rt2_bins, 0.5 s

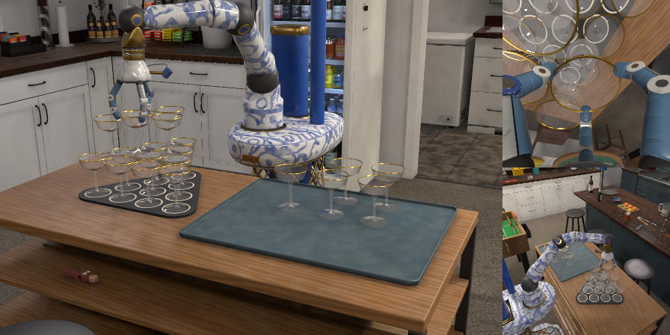R 616 -109 251, 7 -1 -100, 100 -1 7, 76, tips 0 -47 146, 40 22 147, -40 22 146. Base. Camera 1931 956 633, -84 -45 -31, -47 88 -2

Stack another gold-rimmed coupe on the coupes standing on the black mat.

0 128 128 118 128 128 128 145 128 128 128 128 128 128 128 128 128 128 128 128
